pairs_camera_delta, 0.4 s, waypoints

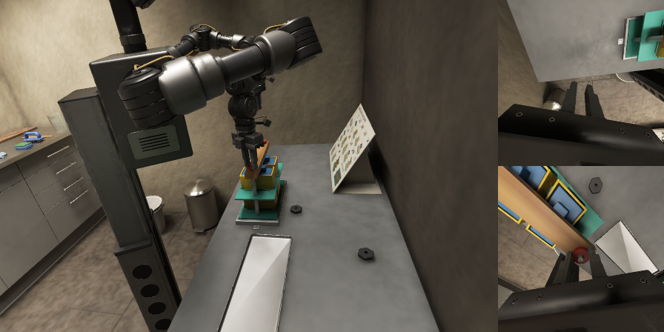R 7 -5 1006, 13 89 44, 69 24 -68, 27. L 45 -288 1406, 13 89 44, -53 43 -73, 16. Base. Camera 1486, -13 -89 -44

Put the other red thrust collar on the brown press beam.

R: position x=+1 y=+5 z=+3 rotation rx=+0.0 ry=+0.0 rz=-0.1 grip=-6 | L: position x=+0 y=+0 z=-1 rotation rx=+0.0 ry=+0.0 rz=+0.1 | base forward=+0 left=+0 turn_left=+0.0
